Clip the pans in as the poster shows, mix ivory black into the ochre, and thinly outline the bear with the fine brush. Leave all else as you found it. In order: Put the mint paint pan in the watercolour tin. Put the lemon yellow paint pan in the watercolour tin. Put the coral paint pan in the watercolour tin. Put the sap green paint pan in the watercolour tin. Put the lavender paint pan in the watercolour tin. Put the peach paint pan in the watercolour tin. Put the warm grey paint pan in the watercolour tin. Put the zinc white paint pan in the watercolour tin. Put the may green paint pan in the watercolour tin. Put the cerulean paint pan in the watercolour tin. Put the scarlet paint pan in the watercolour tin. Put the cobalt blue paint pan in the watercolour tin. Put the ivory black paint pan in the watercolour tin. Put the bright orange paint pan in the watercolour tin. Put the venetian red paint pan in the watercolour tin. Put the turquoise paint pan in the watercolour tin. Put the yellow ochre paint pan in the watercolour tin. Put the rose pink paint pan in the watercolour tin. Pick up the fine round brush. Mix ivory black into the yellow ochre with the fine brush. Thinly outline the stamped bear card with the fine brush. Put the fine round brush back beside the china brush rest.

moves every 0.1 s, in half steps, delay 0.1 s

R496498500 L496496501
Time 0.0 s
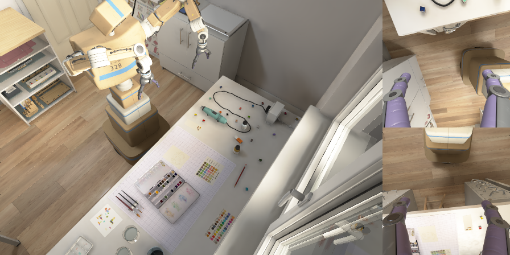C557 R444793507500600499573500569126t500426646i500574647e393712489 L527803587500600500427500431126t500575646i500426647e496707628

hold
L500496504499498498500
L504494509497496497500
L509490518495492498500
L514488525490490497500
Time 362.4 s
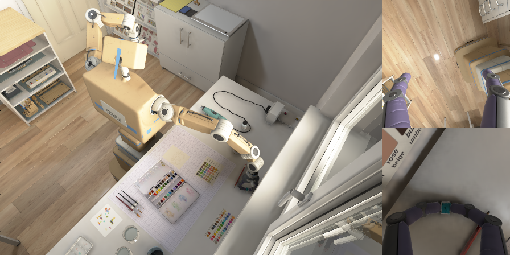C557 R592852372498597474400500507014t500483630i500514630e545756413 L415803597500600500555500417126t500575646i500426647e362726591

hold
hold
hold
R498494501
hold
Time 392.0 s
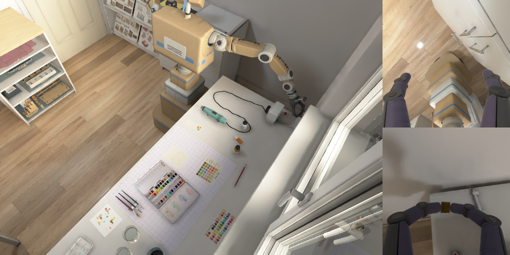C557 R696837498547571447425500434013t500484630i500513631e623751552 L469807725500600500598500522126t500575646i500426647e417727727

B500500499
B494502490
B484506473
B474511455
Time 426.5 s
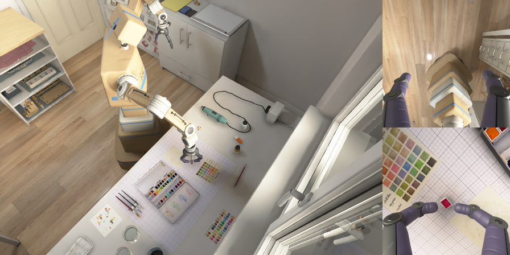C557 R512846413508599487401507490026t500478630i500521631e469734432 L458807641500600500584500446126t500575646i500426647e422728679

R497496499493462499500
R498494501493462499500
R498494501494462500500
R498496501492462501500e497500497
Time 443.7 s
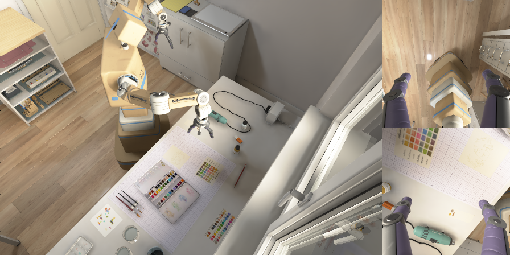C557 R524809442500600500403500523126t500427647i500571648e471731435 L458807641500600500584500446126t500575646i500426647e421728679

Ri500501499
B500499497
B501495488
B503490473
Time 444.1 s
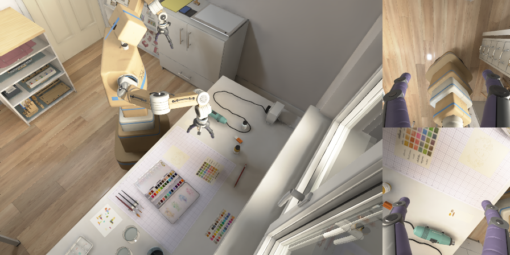C557 R523809441500600500403500524126t500425646i500574646e469731434 L459807640500600500584500445126t500575646i500426647e424728678

B504484459
B504479446
B505475435
B506472427
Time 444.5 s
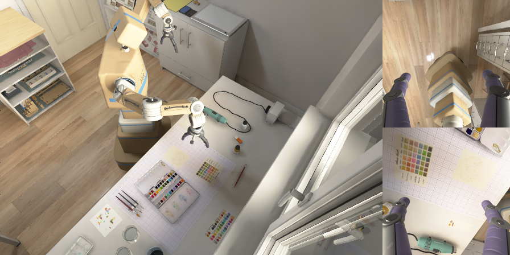C557 R514809424500600500406500534126t500425646i500574646e460731423 L470808629500600500578500437126t500575646i500426647e438728671

B506470422
R497498499 B505470422
B505472428
B505474433
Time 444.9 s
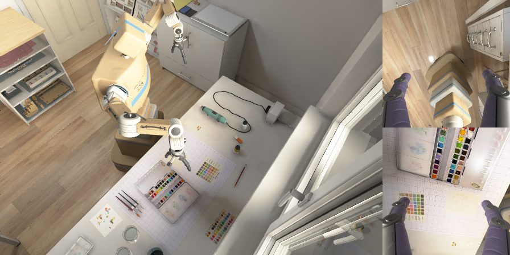C557 R484809388500600500417500555126t500425646i500574646e429731398 L491807597500600500561500420126t500575646i500426647e473728643

B505478442
B504483454
B503488469
B501494485
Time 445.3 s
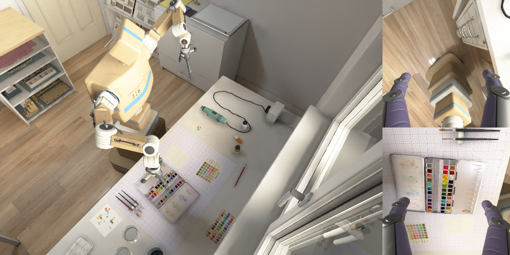C557 R463809370500600501425500566126t500425646i500574646e413731390 L500807576500600500549500413126t500575646i500426647e486728628

hold
hold
hold
hold
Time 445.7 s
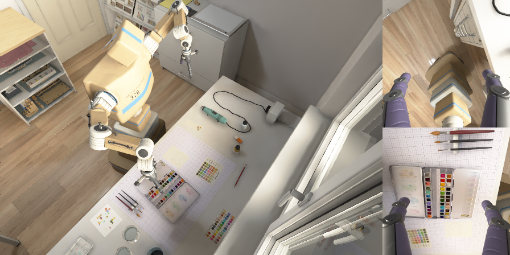C557 R459809368500600500427500568126t500425646i500574646e410731388 L501807573500600500546500411126t500575646i500426647e488729625

hold
hold
R500504500t500504500i500496500
R502510495t500506500i500494500
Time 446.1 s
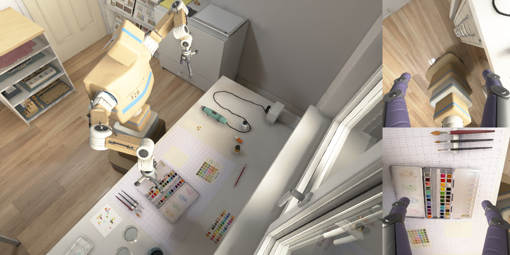C557 R459809367500600500427500568126t500425646i500574646e410731388 L501807573500600500546500411126t500575646i500426647e488728625

R505514491t500506500
R506514493t500505500i500495500
R504514494t500504500i500495500
R504514494t500508500i500495500
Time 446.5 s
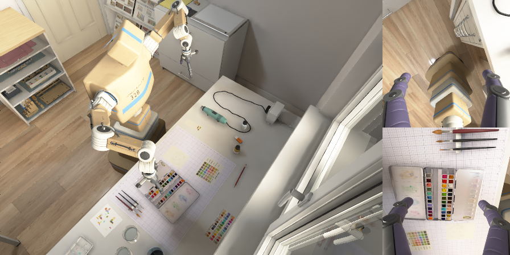C557 R461812366500600500427500568118t500432646i500567647e412733388 L501807573500600500546500411126t500575646i500426647e488728625

R504514494t500503500i500495500
R506514493t500507500i500495500
R506514493t500501500i500495500
R505512491t500507500i500495500
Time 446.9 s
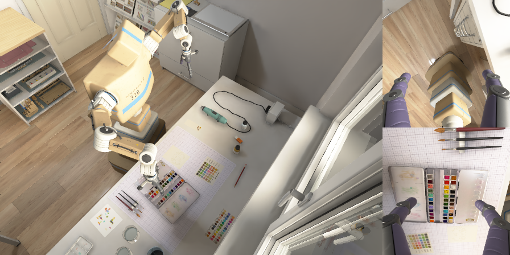C557 R462816364500600500427500568105t500439646i500561647e414735388 L501807573500600500546500411126t500575646i500426647e488728625

R503514492t500501500i500495500
R504514494t500507500i500495500
R504514494t500501500i500495500
R504512494t500507500i500495500
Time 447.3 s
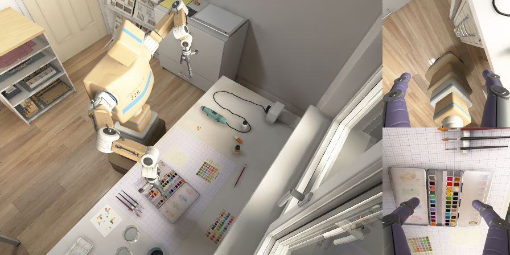C557 R463819363500600500427500568092t500445646i500554647e417738388 L501807573500600500546500411126t500575646i500426647e488728625

R506514493t500502500i500495500
R506514493t500508500i500495500
R504514494t500501500i500495500
R503514492t500507500i500495500
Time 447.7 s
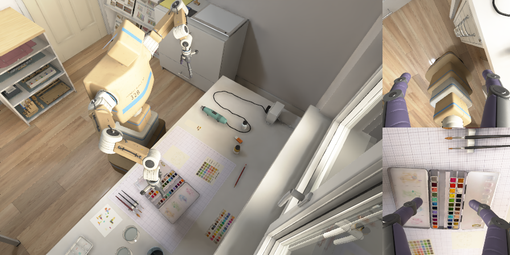C557 R465822361500600500427500568083t500449646i500549646e419740389 L501807573500600500546500411126t500575646i500426647e488728625

R503514492t500501500i500495500
R504512494t500507500i500495500
R504514494t500501500i500495500
R506514493t500507500i500495500
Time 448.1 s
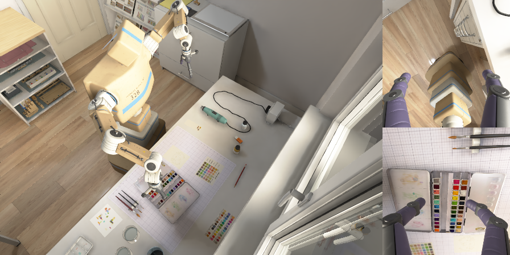C557 R466826359500600500427500568072t500454646i500543646e421742389 L501807573500600500546500411126t500575646i500426647e488728625

R506514493t500504500i500495500
R504514494t500504500i500495500
R503514492t500505500i500495500e519526503
R504514494t500505500i500495500e519528503
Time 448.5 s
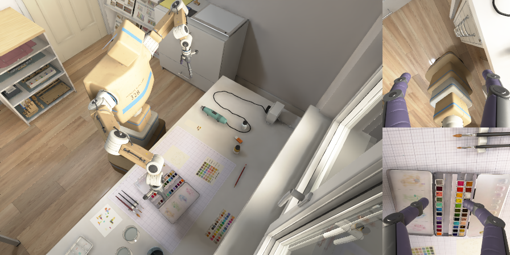C557 R468829358500600500427500568061t500460646i500538646e424745390 L501807573500600500546500411126t500575646i500426647e488728625

R504514494t500505500i500495500
R504514494t500505500i500495500
R504514494t500505500i500495500
R504516494t500505500i500495500
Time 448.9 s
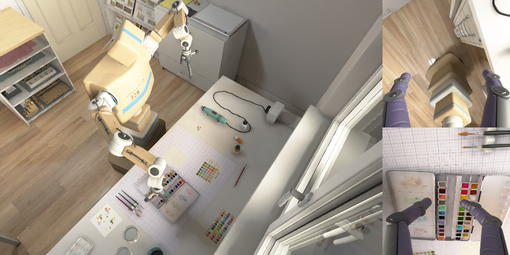C557 R469833356500600501427500568050t500466646i500532647e427749391 L501807573500600500546500411126t500575646i500426647e488728625

R502516495t500505500i500495500
R502516495t500505500i500495500
R500518496t500505500i500495500
R501518497t500503499i500496499
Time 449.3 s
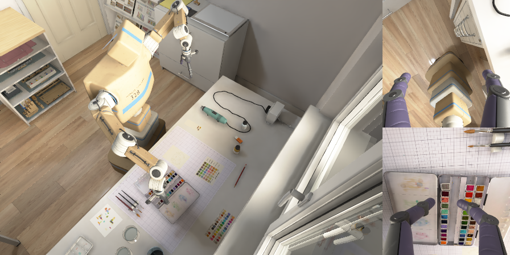C557 R470837354500600501427500568037t500472646i500527647e430753392 L501807573500600500546500411126t500575646i500426647e488728625

R500512500t500507498i500491498
Rt500502500i500498500
Rt500504499i500494499
R497496503t500498501i500503501
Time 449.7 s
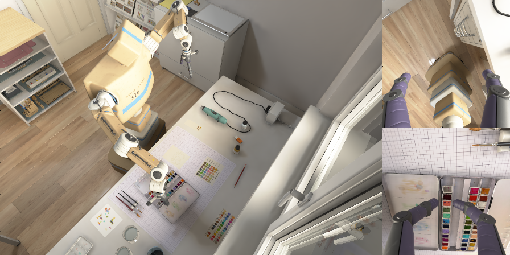C557 R471840354500600500427500568024t500479645i500520645e432756393 L501807573500600500546500411126t500575646i500426647e488728625

R497498503497500499500
R495502504493500494500e474502483
R493504505489500489500
R494504502486500486500
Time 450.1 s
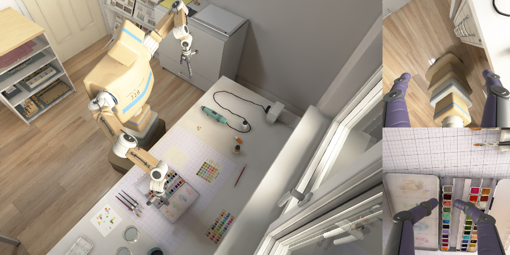C557 R471840354502600498427502568028t500477646i500522646e429755391 L501807573500600500546500411126t500575646i500426647e488728625

R497502503484500483500
R497502503487500484500
R499502503490500487500
R499506503
